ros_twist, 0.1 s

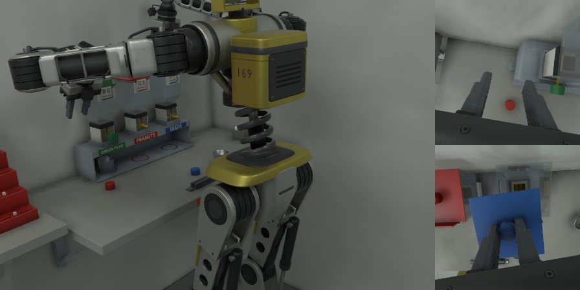R 569 -164 380, 16 5 -99, 27 -96 -1, 21. L 508 229 254, 48 3 -88, 4 -100 0, 42. Base. Camera -812 870 610, 70 -64 -32, -69 -73 -4

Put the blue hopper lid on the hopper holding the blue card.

right_twist: {linear: {x: 0.098, y: -0.048, z: -0.081}, angular: {x: 0.06, y: 0.00, z: -0.40}}
right_gripper: {position: 0.015}
left_twist: {linear: {x: 0.000, y: 0.000, z: 0.000}, angular: {x: 0.00, y: 0.00, z: 0.00}}
left_gripper: {position: 0.042}
cmd_vel: {linear: {x: 0.000, y: 0.000}, angular: {z: 0.00}}
